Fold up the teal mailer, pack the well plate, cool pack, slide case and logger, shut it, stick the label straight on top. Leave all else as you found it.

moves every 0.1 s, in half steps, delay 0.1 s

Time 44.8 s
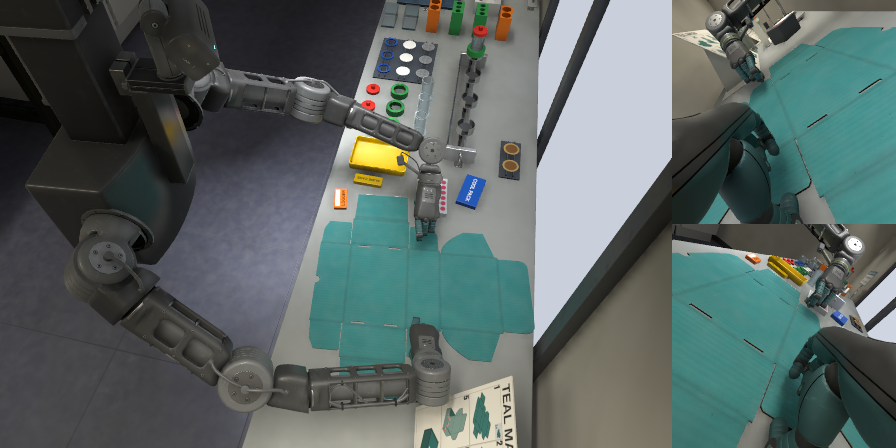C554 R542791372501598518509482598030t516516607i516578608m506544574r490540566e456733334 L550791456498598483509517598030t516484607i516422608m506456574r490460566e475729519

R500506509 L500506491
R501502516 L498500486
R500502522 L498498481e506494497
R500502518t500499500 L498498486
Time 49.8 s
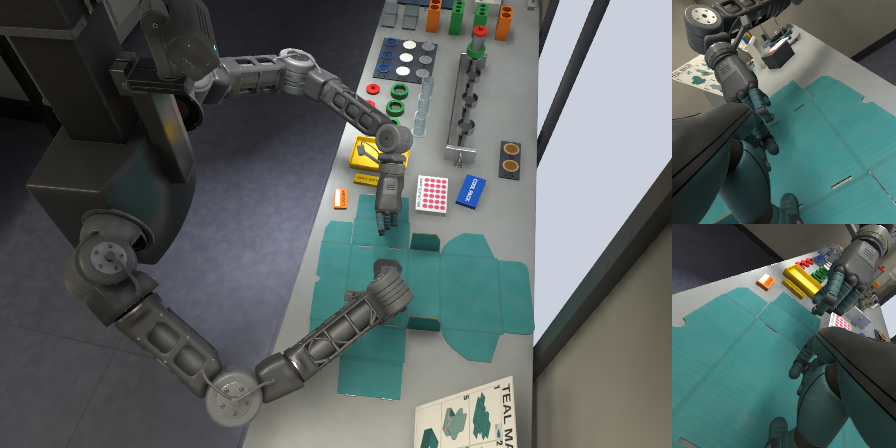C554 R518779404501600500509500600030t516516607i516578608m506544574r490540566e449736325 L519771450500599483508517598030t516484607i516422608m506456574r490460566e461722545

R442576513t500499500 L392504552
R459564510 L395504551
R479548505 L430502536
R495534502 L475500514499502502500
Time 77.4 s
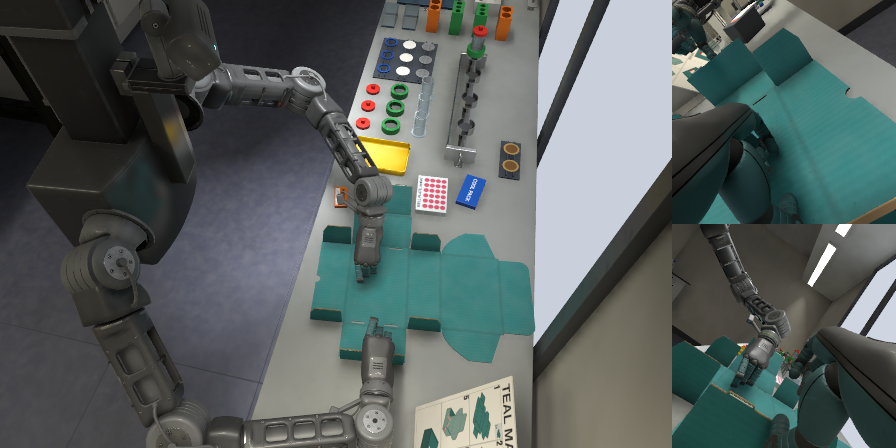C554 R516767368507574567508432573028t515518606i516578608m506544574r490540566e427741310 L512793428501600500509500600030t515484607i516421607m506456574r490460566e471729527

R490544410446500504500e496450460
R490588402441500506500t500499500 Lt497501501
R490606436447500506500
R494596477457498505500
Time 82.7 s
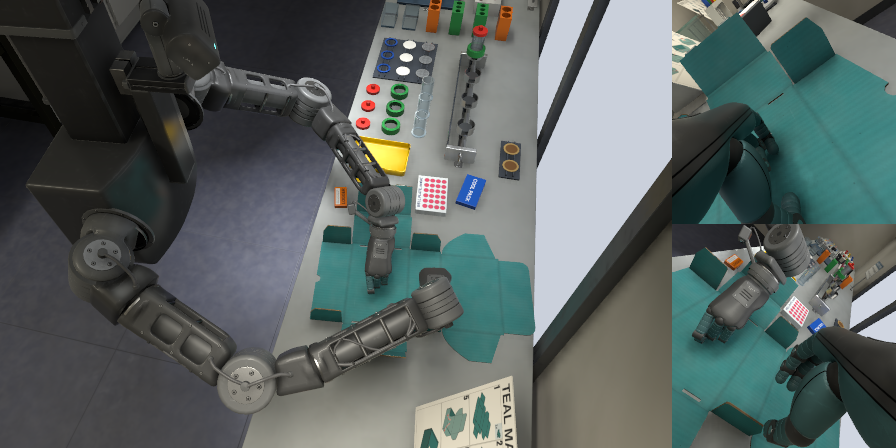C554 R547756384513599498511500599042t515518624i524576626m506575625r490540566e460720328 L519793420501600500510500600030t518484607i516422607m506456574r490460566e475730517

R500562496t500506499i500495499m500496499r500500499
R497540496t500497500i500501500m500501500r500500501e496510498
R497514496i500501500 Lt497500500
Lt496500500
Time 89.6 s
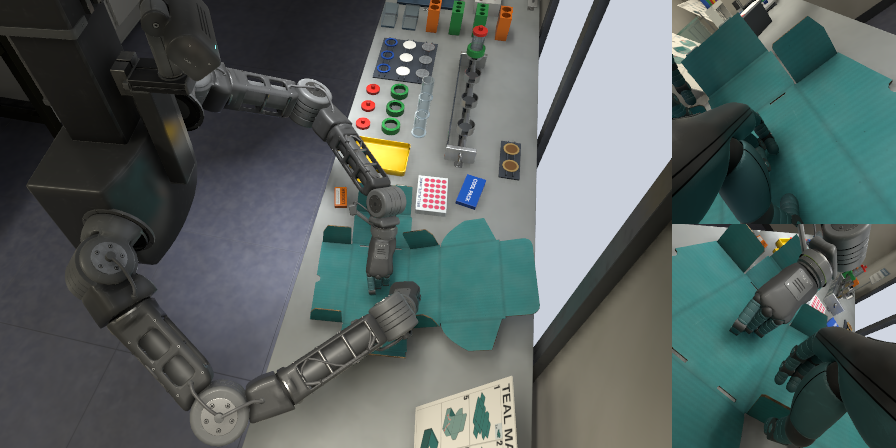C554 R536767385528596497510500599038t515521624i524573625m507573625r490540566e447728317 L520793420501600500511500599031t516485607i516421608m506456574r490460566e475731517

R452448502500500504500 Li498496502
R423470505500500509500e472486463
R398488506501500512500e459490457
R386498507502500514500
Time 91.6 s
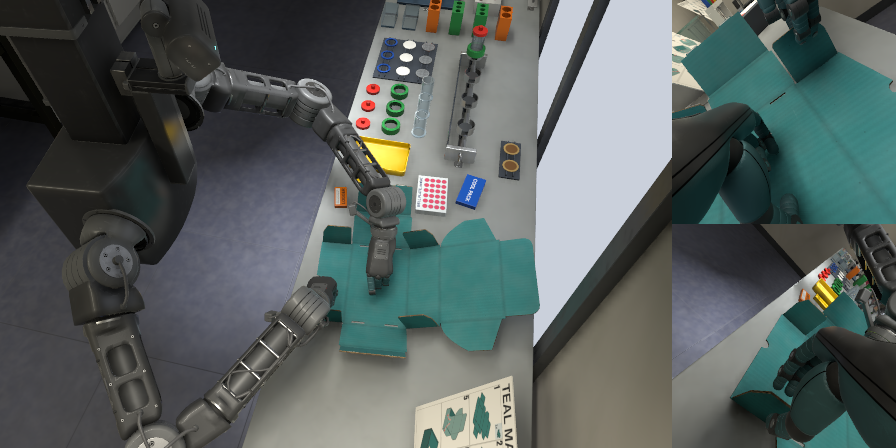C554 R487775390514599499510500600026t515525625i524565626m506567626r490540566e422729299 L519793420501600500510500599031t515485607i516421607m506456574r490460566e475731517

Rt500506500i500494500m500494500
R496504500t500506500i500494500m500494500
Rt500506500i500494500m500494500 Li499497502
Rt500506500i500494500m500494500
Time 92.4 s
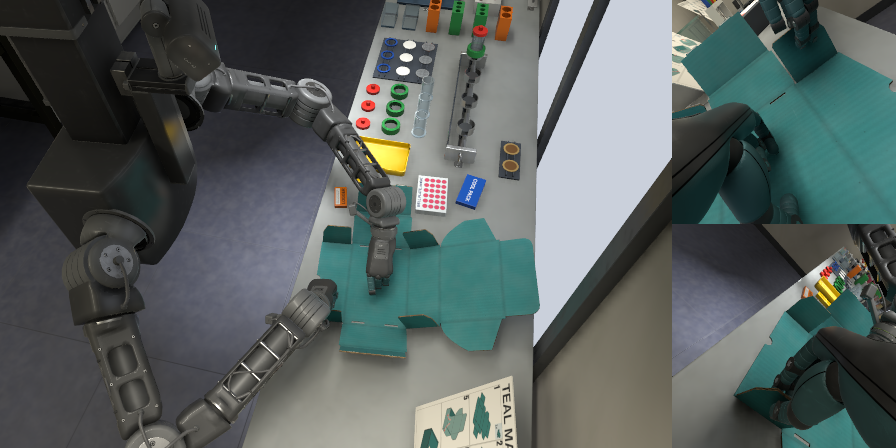C554 R487777390514599499510500600000t515537625i524552626m507552625r490540566e421730300 L519793420501600500510500599031t515485607i516421607m506456574r490460566e475731517

Rt502517494i497492497m499494496r500500497
R497500501t502521492i497489496m499491496
R504494500499500497500t502519492m499491496r500500497 Lt499503502
R512488499499500493500t502519492r500500497
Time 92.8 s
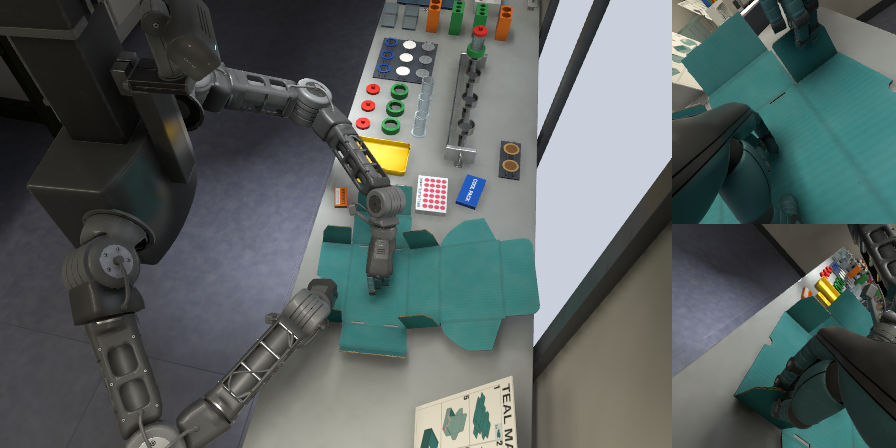C554 R487777390514599499510500600000t515539624i524552626m506552625r490540564e422730300 L519793420501600500510500599031t515484607i516421607m506456574r490460566e475731517

R521484498498500490500
R530482498499500488500m500491495r500500497 Li499498503
R541486499497500487500
R547490497498500486500r500501497e519496507
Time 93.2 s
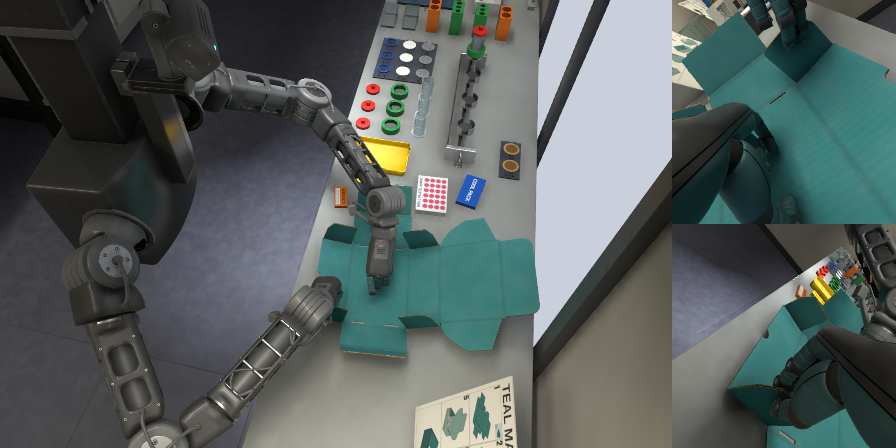C554 R491775390519598498510500600000t516539624i524552626m505552625r490540561e423730301 L519793420501600500510500600031t515484607i516421608m506456574r490460566e475731517

R549498496499500484500
R549506496499500484500 L488538505t499502502
R548516498498502486500t498518493r500501498 Li499497502
R546524499498502486500 Lt498502502
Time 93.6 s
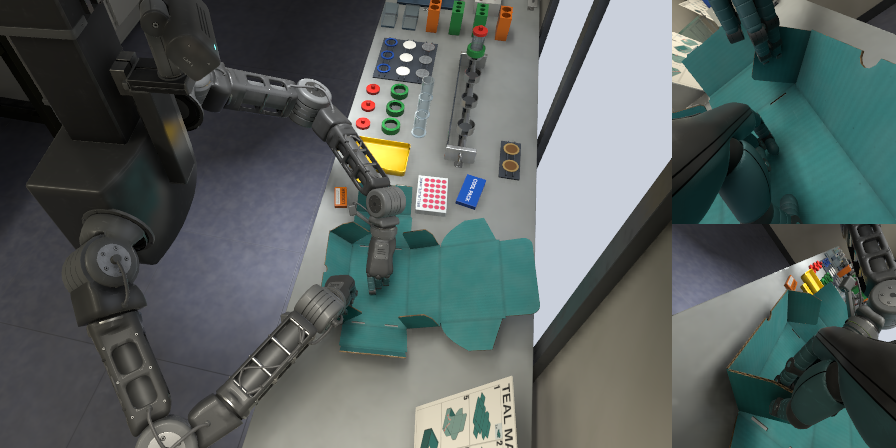C554 R503774390530595497510500600000t517539624i524551626m507553626r490541558e427730303 L519793420501600499510500600031t515485607i516422608m506456574r490460566e475731517

R538534497497500485500
R530542495498500486500r500501499
R518538496
R505532496500500496500
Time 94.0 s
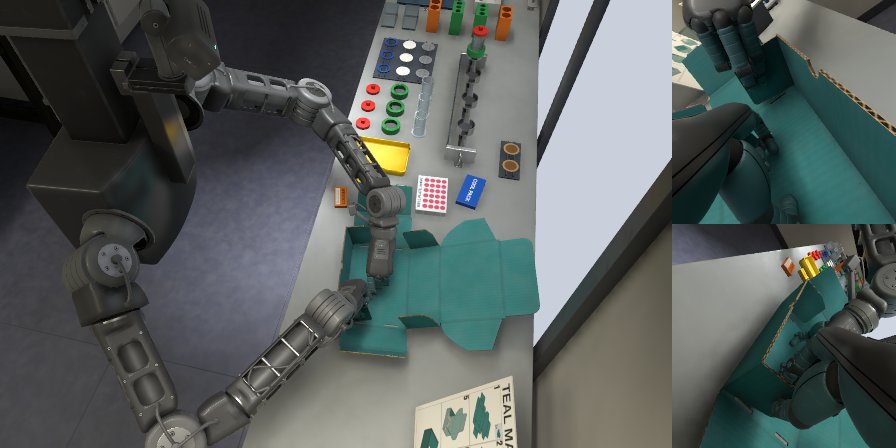C554 R510778390538592496510500599000t514539624i524551625m507553626r490542556e428733305 L519793420501600500510500600031t515485607i516422608m506456574r490460566e475731517

R497522496
Rt503518493m499489494
R495514497497500501500 Li499497502
hold
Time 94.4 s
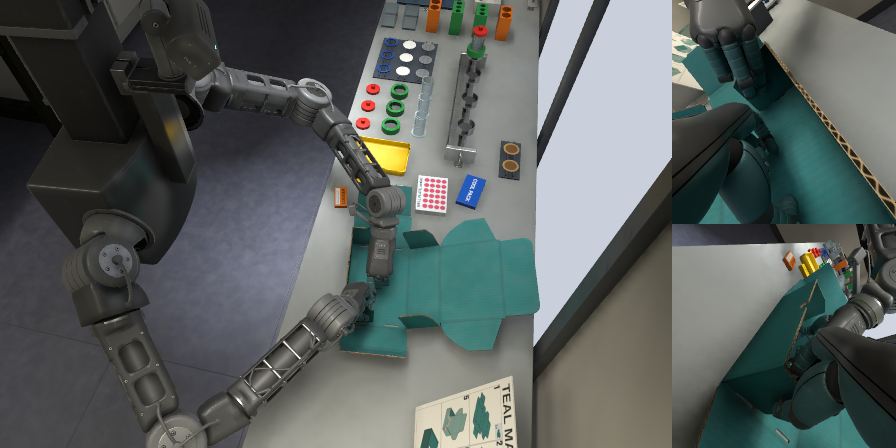C554 R512781390540591497510499599000t513539624i524550625m507553626r490543556e428734306 L519793420501600500510500600031t515485607i516422608m506456574r490460566e475731517

hold
hold
R493518496t505523491i497489495m498488493 L489526508t497502502
R493522496t507533483i495484492m497483489 L489516508
R493526496t507535482i494483492m497482489 L490500511i499498501e500494509
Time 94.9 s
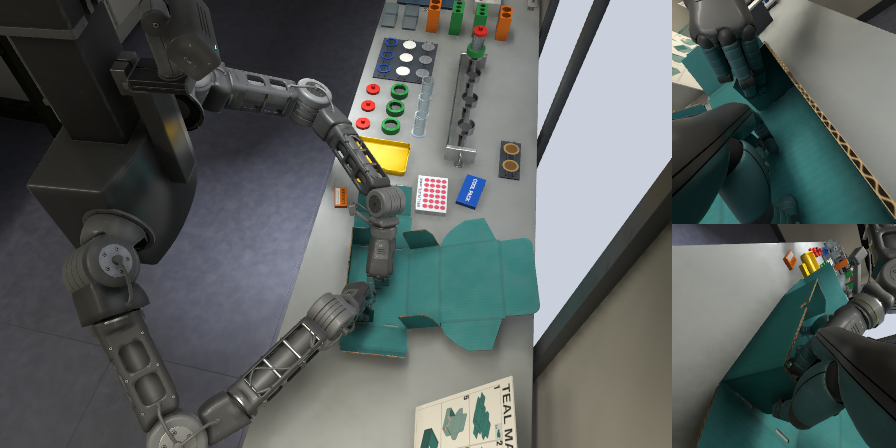C554 R512781390540591496510499599000t514539624i524550625m508552625r490543556e428734306 L519793420501600500510500600031t515484607i516421608m506456574r490460566e475731517

R492528498t507535481 L493480514e504484513
Rt506535481m498484490 L500452518e504476518
L506428519t502498500i500503500e504468522
L505420521t503495499i501506499m500500498r500500498
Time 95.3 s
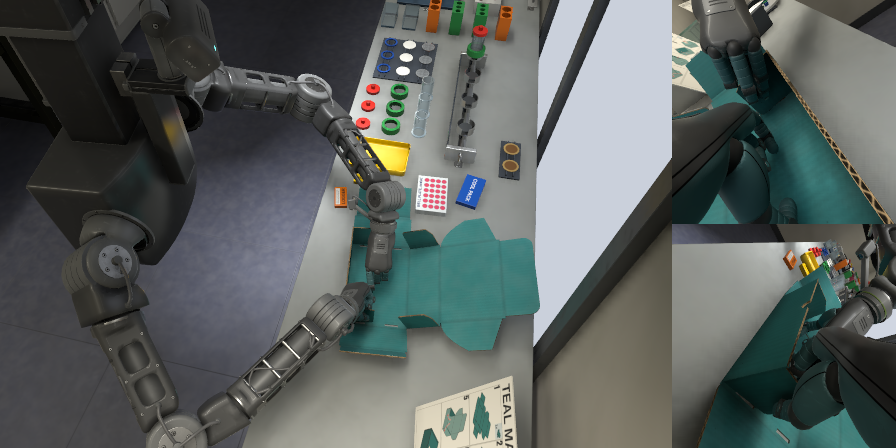C554 R512781390541591497510499599000t513539624i525549625m506552625r490543556e428734306 L519785423500600500510500599034t512486609i515419609m506456574r490460566e476726521

L505420521t502498500i500503500m500501500r500500501
L505418521t502497499i501503499m500500499r500500499
R494526495 L505424521t501501498i500498499m500500501r500500501
L503452513
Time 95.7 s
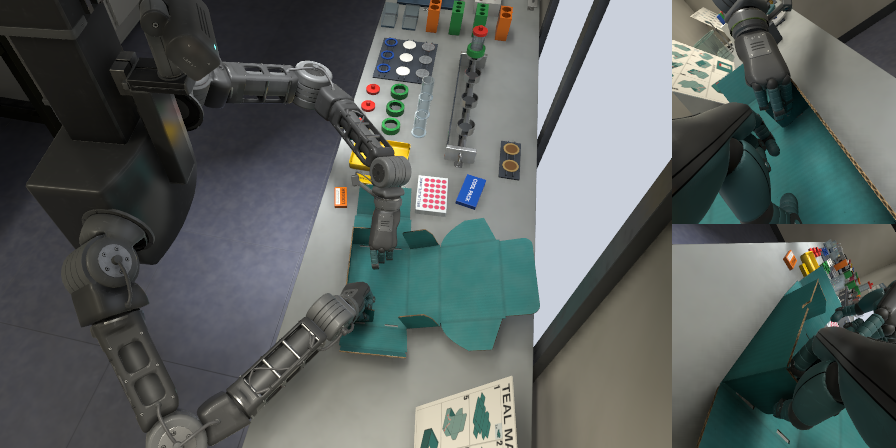C554 R512781390541591497510499599000t513539624i525549625m505552625r490543556e428734306 L521770426500600500510500599028t515483609i516423608m506457573r490460566e476721525

Lm500500501
R494526495 Lt500501500
hold
hold
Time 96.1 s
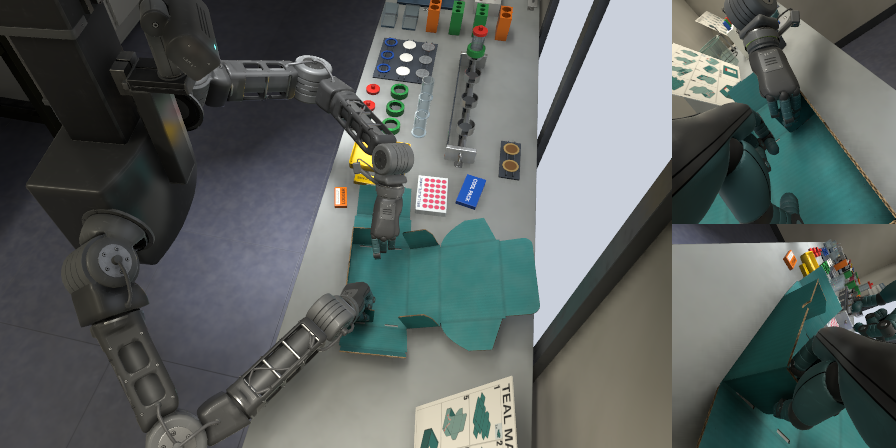C554 R512781390541591497510499599000t513539624i525549625m505552625r490543556e428734306 L521764428500600500511500599030t516484607i516422607m506457574r490460566e477718526

Lt501504504i499493503m500499505r500500501
Lt502517511i500477506m499488524r500500513
Lt501532511i503460503m498454540r497475542
Lt499543499i504461497m498423530r496438547
Lt496536489i505475495m499425509r495412522
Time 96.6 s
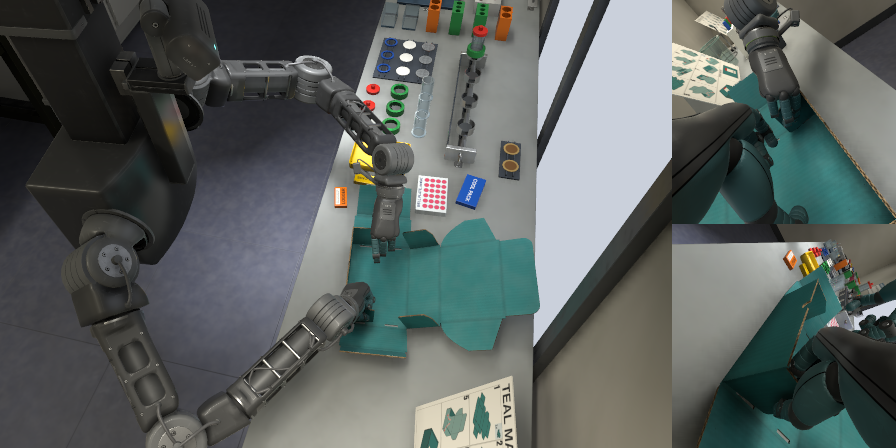C554 R512781390541591497510499599000t513539624i525549625m505552625r490543556e428734306 L521764428500600500511500599081t517507619i517390614m505432609r489452596e477718526

Li503487495m500454493r500432498
Lt499507492
Lt501502497r502490494
L499500502502496501500t501496504i501505505m500506506r501505505
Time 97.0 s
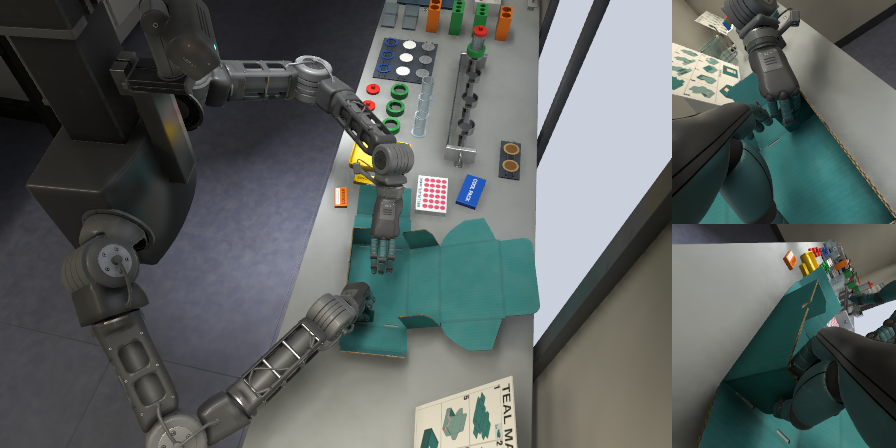C554 R512781390541591497510499599000t513539624i525549625m505552625r490543556e428734306 L521764428500600500511500599096t514536607i521371608m504371609r487373607e477718526

L512494506503472504500t500488510i500512510m500512510r500511509
L526488511506446505500i500512510m500512510r500511509e497480519
L533484515506434505500t500490507i500506505m500506504r500505504e501474516
L533484515505432507500t500494503i500505503m500505503r500504503e501478512
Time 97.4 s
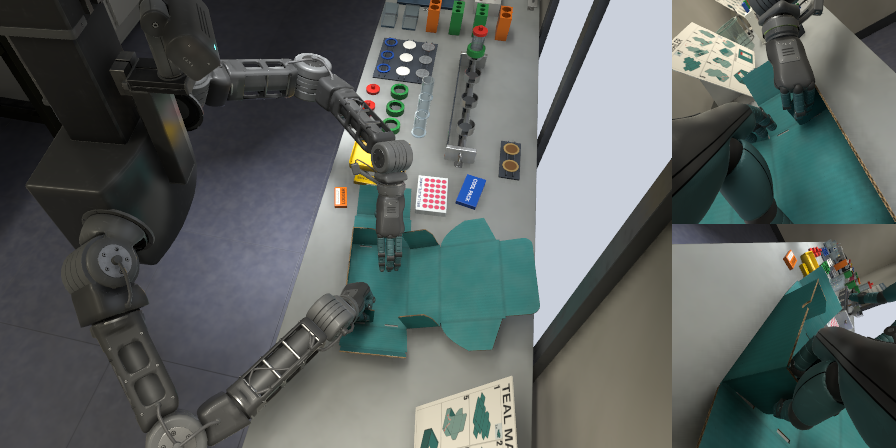C554 R512781390541591497510499599000t513539624i525549625m505552625r490543556e428734306 L524762429498600502490498600096t515527614i521380616m504380617r487380613e476716527

L533484515505432507500t500499502i500504502m500502501r500503502e505478503
L534484513507432508500t500496501i500511504m500506502
L534484513507432508500t500503498i500501501m500501501
L533486515506430505500t500500499
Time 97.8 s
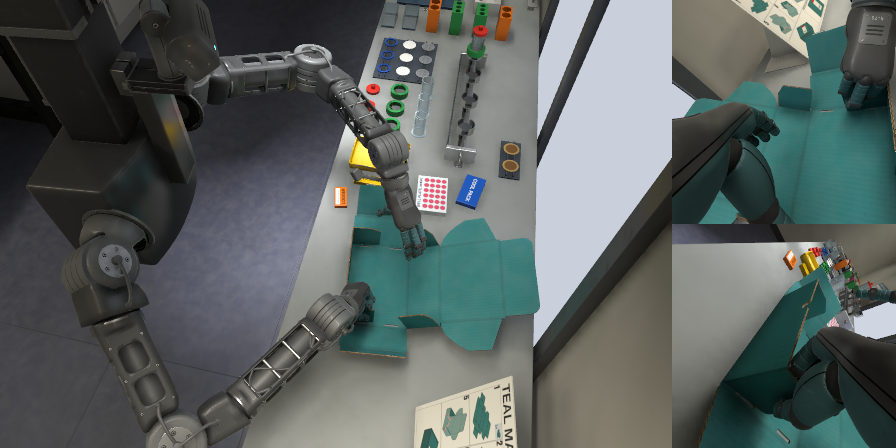C554 R512781390541591497510499599000t513539624i525549625m505552625r490543556e428734306 L532759432491599504444491582096t515522618i521387620m504385620r487384616e477712529

L535486516506430505500t500494502i500501500m500501500
L535484516507432508500t501482506i500510503m500506501
L535484516507432508500t501500500i500499499m500499500
L533484515508432506500t500506498e519478467
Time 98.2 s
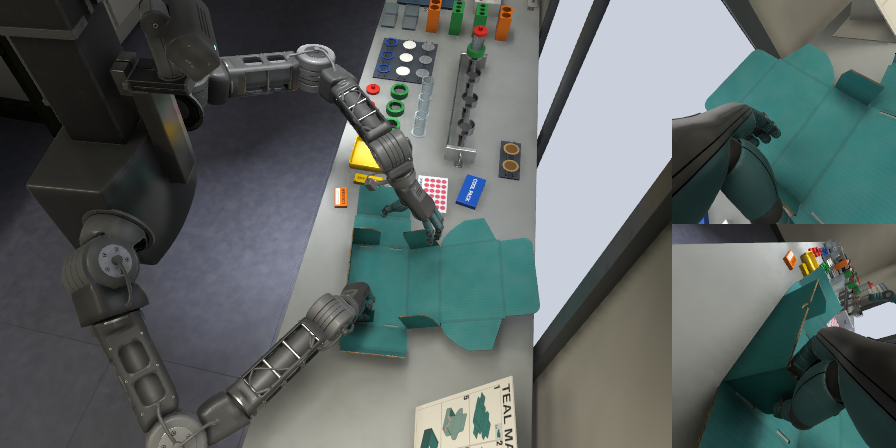C554 R512781390541591497510499599000t513539624i525549625m505552625r490543556e428734306 L540755436482598502409483538096t515512621i521393622m504389621r487384616e481709523

L530490516506436505500
L528498515506444505500
L518524509504462505500
L507542504502482501500
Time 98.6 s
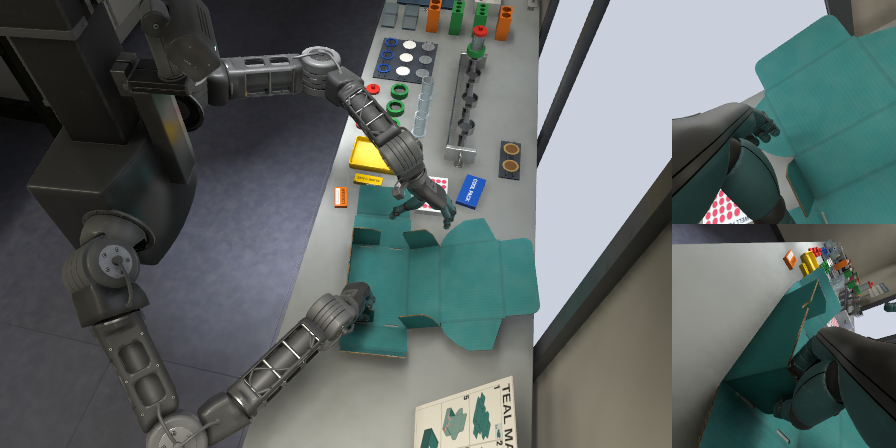C554 R512781390541591497510499599000t513539624i525549625m505552625r490543556e428734306 L546753439478598498402478498096t515521618i521386619m504385621r487384616e484706517

L499536502
hold
L498502499500500500500
hold
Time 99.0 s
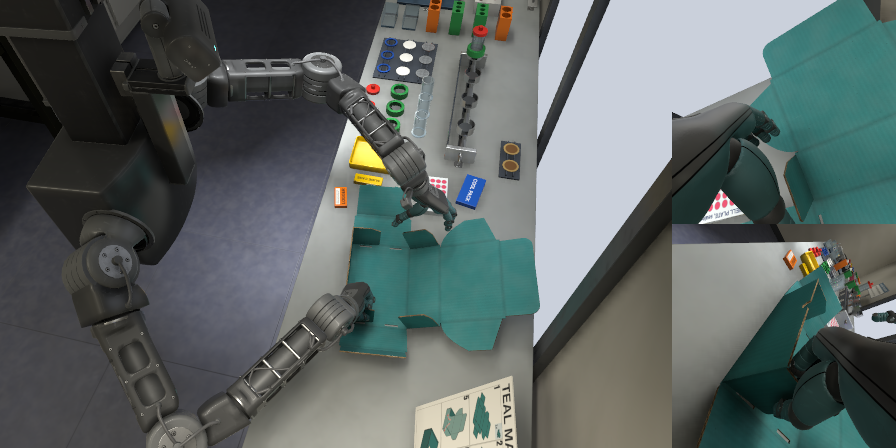C554 R512781390541591497510499599000t513539624i525549625m505552625r490543556e428734306 L547759439478597497403478490096t515521618i521386619m504385621r487384616e484709515

L496504500
L494522499
L491544495
L488554492
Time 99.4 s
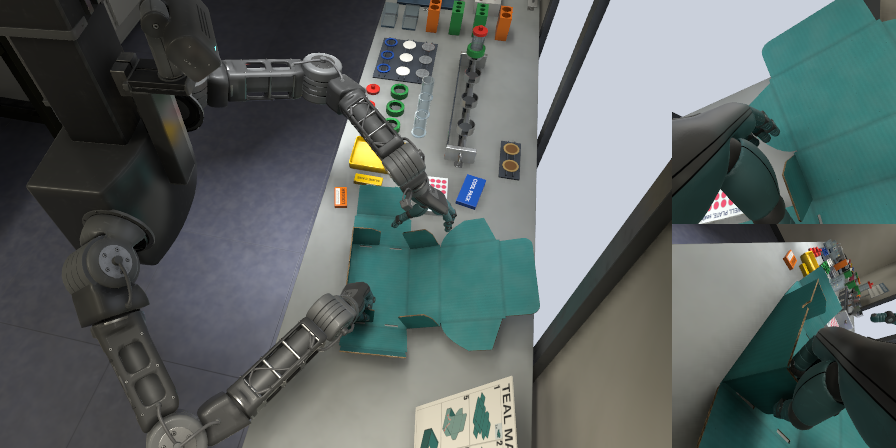C554 R512781390541591497510499599000t513539624i525549625m505552625r490543556e428734306 L547760439478597497403477490096t515521618i521386619m504385621r487384616e484709515

L488552492500498500500
L484536496
L477520501e495504509
L479510502e496496512
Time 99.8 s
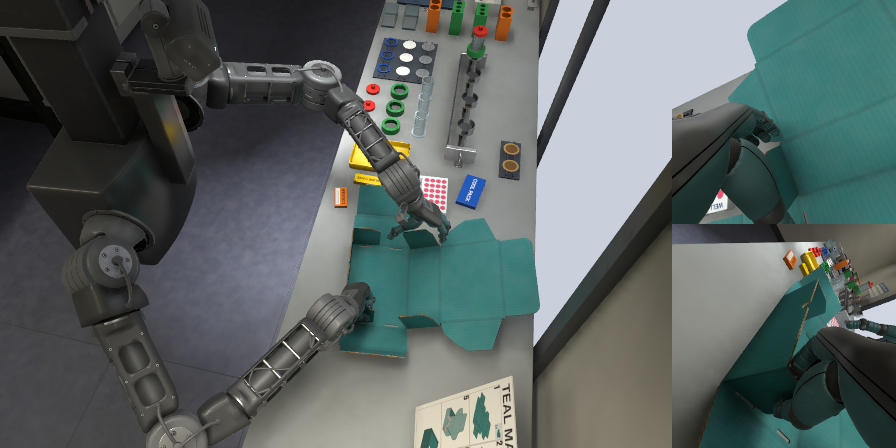C554 R512781390541591497510499599000t513539624i525549625m505552625r490543556e428734306 L545770437478597497403477489096t515521618i521386619m504385621r487384616e483714514

L483506502e498498508
L481498502m500501500
L471492503501500498500
L462488503m500504501
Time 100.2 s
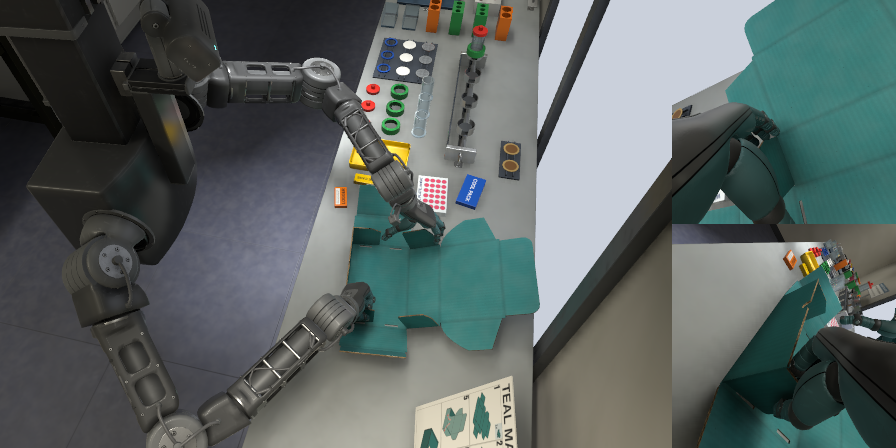C554 R512781390541591497510499599000t513539624i525549625m505552625r490543556e428734306 L541771438478598497403478489096t515521618i521386619m504382619r487384616e482714518

L453488503m499505501
L445490503500500500500m499507502
L438496502501500498500m499508502
L436506503m500509503
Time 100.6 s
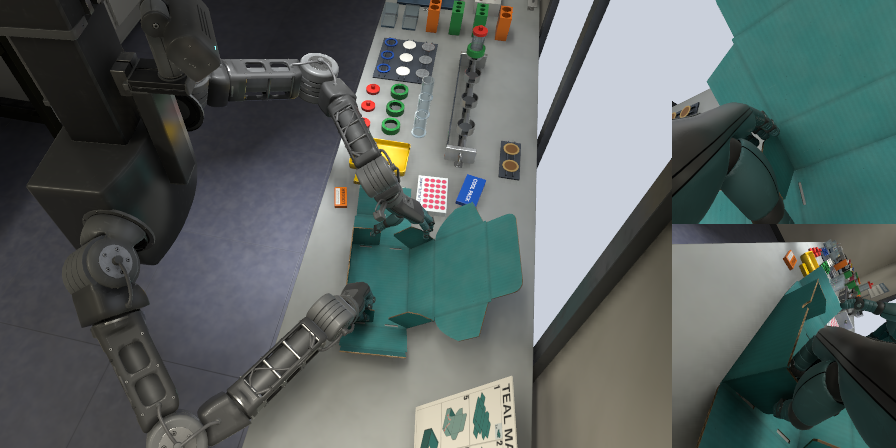C554 R512781390541591497510499599000t513539624i525549625m505552625r490543556e428734306 L532767438482598498402481489096t515521618i521386619m504381618r487384616e480713522

L436514501502500501500
L445522501501500503500m500511504
L453526503500500504500e493506510
L460528504499500502500m500511505
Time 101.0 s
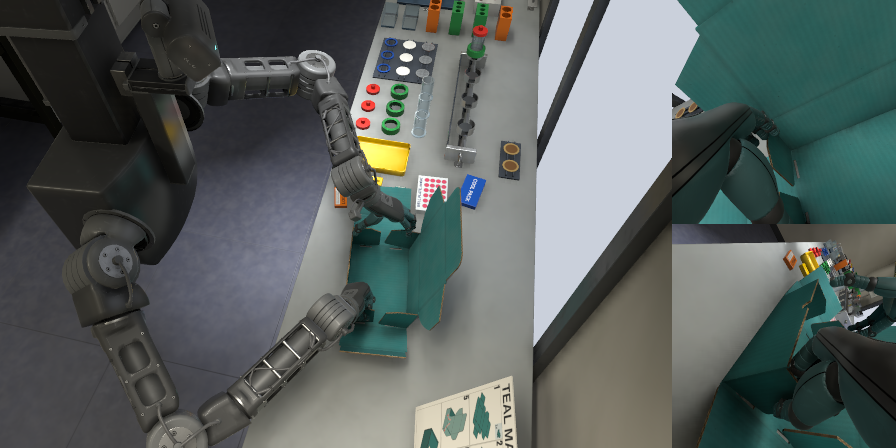C554 R512781390541591497510499599000t513539624i525549625m505552625r490543556e428734306 L522767439486599499402486489096t515521618i521386619m504383618r487384616e478714526

L464530504499500497500m500509504
L474530502502500492500m500506503
L479534501503500486500
L481536502502500483500
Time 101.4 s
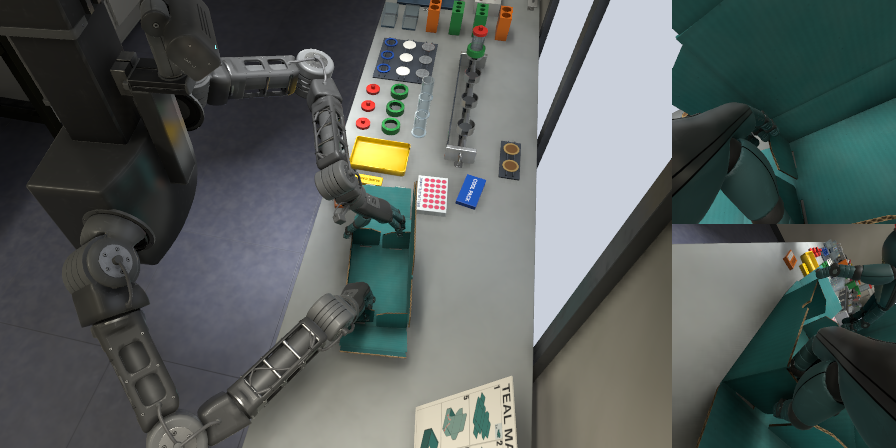C554 R512781390541591497510499599000t513539624i525549625m505552625r490543556e428734306 L518770439496600500401496489096t515521618i521386619m504383620r487384616e477716527

L483534502503500486500
L490528502501500494500m499512504
L496522500
L499518502m499513505
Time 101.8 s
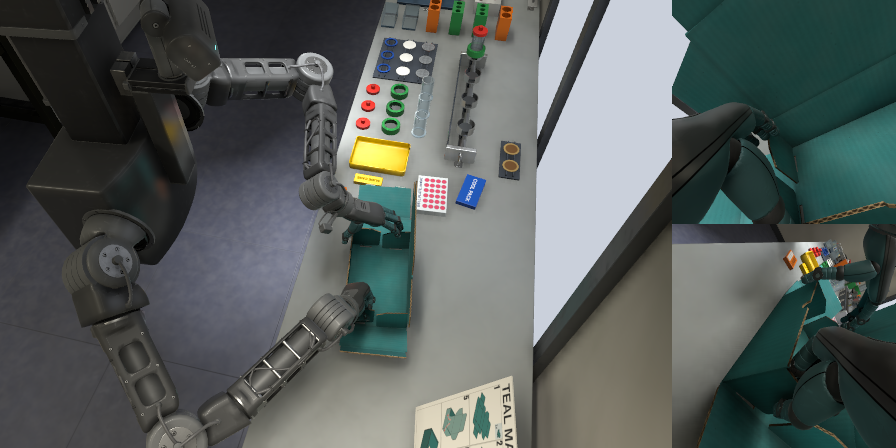C554 R512781390541591497510499599000t513539624i525549625m505552625r490543556e428734306 L517773439510599501401510489096t515521618i521386619m504382619r487384616e476718527

L501518503m500513505
hold
L495520502
hold
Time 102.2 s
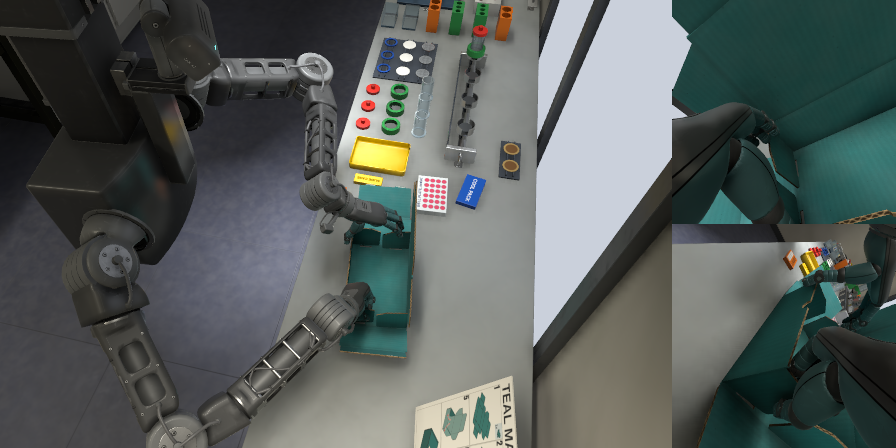C554 R512781390541591497510499599000t513539624i525549625m505552625r490543556e428734306 L519772439511599501401511489096t515521618i521386619m503386621r487384616e476718527

hold
R494518495t503519492i496492496m500491495
R494512495t500499500i500499500m500499500 Lm501509503
R493506496t500498500i500502500m500502500 Lm501508503
R495494497t500496500i501504500m500504500
R498468495t501491500i501513499m499511500r500499502
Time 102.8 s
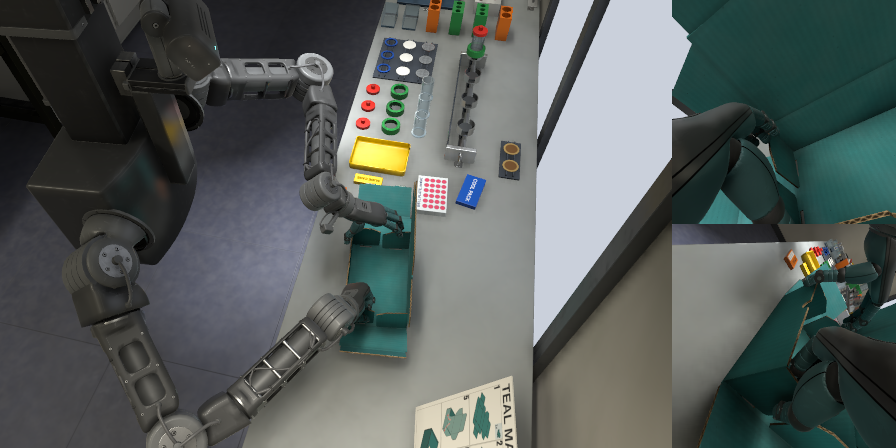C554 R512781390540592496510500599000t512536624i525551626m506552625r490543556e428734306 L519772439511599501401511489096t515521618i521386619m504386621r487384616e476718527

R505440491t502486500i501515499m500514500r500499505 Lt500499500
R507426490t502492500i500514500r500499505
R507426490i498507500r500499505
R505428491t501501500r500499505
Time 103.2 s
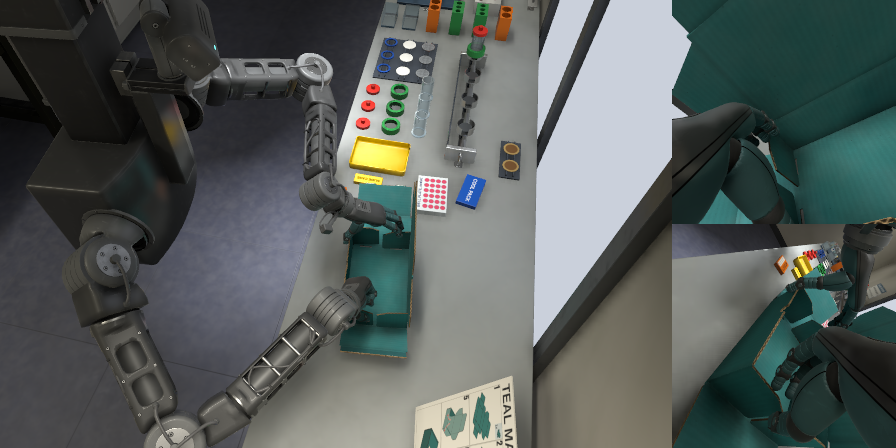C554 R513768388540592496510500599027t514525624i526567625m506567625r490542560e430729304 L518773439511599501401511489096t515522618i521386619m504385620r487384616e476718527

R505432491i499500500r500499505 Lt501498501
R503458495
R501484498
hold
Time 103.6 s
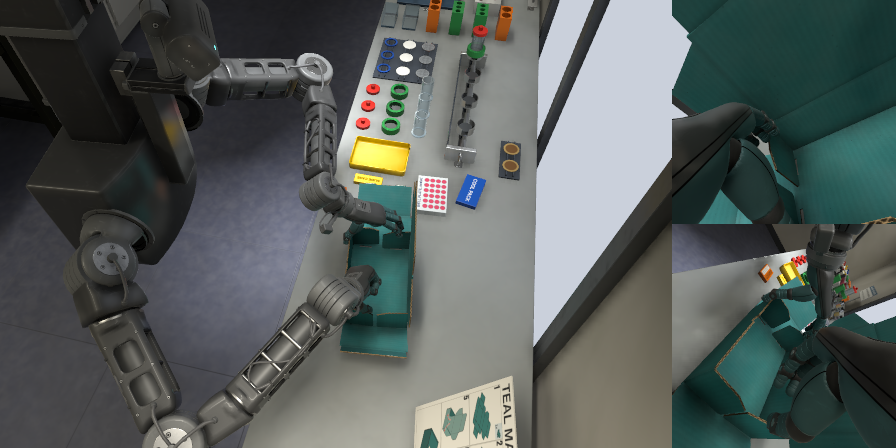C554 R514757387540592496510500599027t515526624i524568625m506568625r490540565e432726303 L518773439511599501401511489096t515521618i521386619m504385620r487384616e476718527

hold
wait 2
R499504502 Lt500498501
R498504504
hold
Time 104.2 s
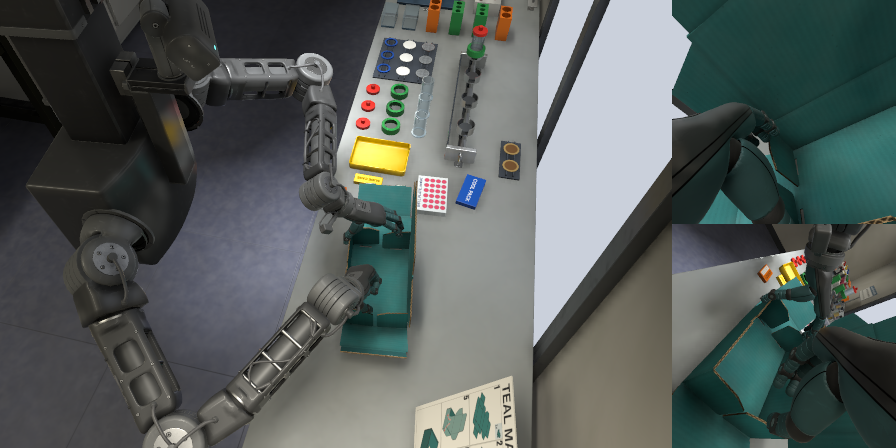C554 R514757387540592496510500599027t515526624i524567625m506568625r490540566e432726303 L518773439511599501401511489096t515521618i521386619m504385620r487384616e476718527

hold
Lm500510503
hold
Ri500501501
Rt500493501i500509502m501504501r500499503 Lt500497501
Rt500480503i499518503m500516503r500497519 Lm500511504
Rt500469501i498530500m499529502r498518546
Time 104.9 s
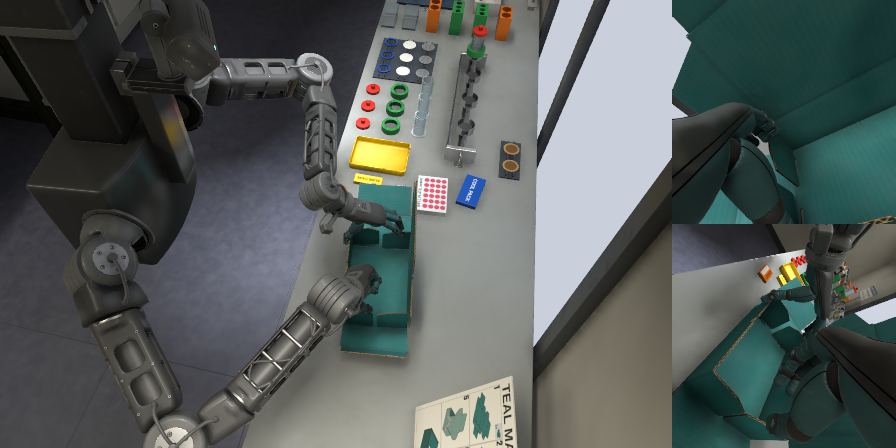C554 R514757387540592496510500599034t515523625i524573627m506570626r490540568e432726303 L518773439511599501401511489096t515521618i521386619m504385620r487384616e476718527

Rt501470497i497529497m498532499r497552552
Rt501480496m498523497r498567534
Rm499512498 Lm501511504
Lt501497500
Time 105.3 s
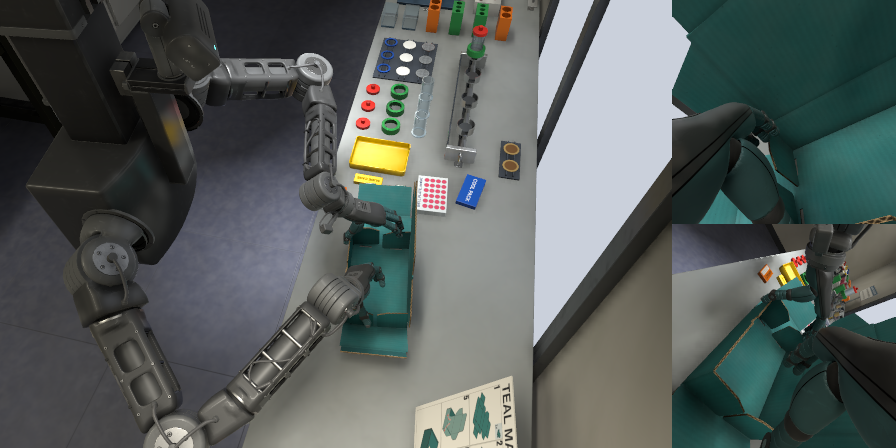C554 R514757387540592496510500599096t515490624i521604625m504604626r487593624e432726303 L518773439511599501401511489096t515521618i521386619m504385620r487384616e476718527

Rr500507499 Lt502497500
R500500482503500506500t499511501i500487501m500490500r500491499
R501496442510498519500i500485501m500488500r500489500 L499520502t503499501
R500492403517496529500t500515501i500487500m500489500r500489500 L500520500t503500501m500512504
